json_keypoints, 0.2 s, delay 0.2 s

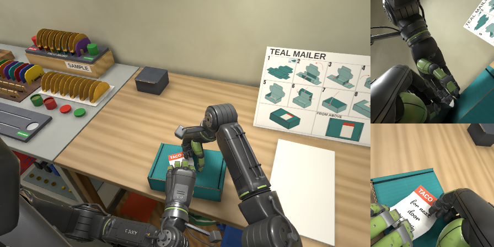R 485 57 934, -26 -10 -96, 41 89 -21, 60, tips 15 8 124, 21 83 125, 4 83 125, -12 85 121, -27 88 109. L 436 47 947, 65 54 -54, -58 -11 -81, 0, tips 15 -43 123, 21 -53 125, 4 -51 125, -12 -48 120, -27 -49 109. Base. Camera 97 -259 1580, 55 47 -69, 60 -80 -7
{"right": {"points": [517.0, 69.9, 1048.7, 469.0, 21.6, 942.1, 501.7, 93.1, 925.3], "thumb": [14.6, 8.0, 124.1], "index": [21.3, 83.4, 125.5], "middle": [4.0, 83.5, 124.8], "ring": [-12.2, 84.7, 121.1], "little": [-27.2, 88.1, 109.0]}, "left": {"points": [358.5, -18.0, 1012.1, 430.1, 45.4, 939.0, 441.8, 47.7, 955.1], "thumb": [15.5, -43.4, 123.4], "index": [21.2, -52.6, 125.2], "middle": [4.1, -51.0, 124.7], "ring": [-12.5, -47.5, 120.5], "little": [-27.2, -49.4, 109.2]}, "base": [0.0, 0.0, 0.000]}

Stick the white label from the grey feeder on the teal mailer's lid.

{"right": {"points": [518.8, 66.6, 1048.7, 468.3, 15.1, 943.9, 502.4, 89.9, 924.7], "thumb": [14.6, 8.0, 124.2], "index": [20.3, 87.4, 125.7], "middle": [4.1, 87.6, 125.8], "ring": [-12.7, 87.4, 122.1]}, "left": {"points": [358.6, -18.0, 1012.2, 430.3, 45.3, 939.0, 441.9, 47.6, 955.2], "thumb": [18.2, -54.3, 119.4], "index": [20.7, -45.2, 122.0], "middle": [4.3, -48.5, 123.1], "ring": [-12.5, -47.2, 120.8], "little": [-27.5, -49.9, 109.2]}}
